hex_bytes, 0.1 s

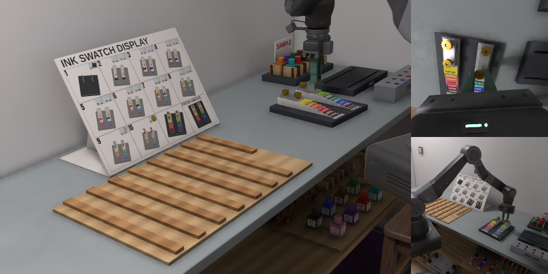R 313 478 1634, -1 100 -1, 51 1 86, 21. Base. Camera 566, -2 37 93, 100 4 0

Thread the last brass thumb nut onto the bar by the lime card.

80B81E81E800800800FFF800800800
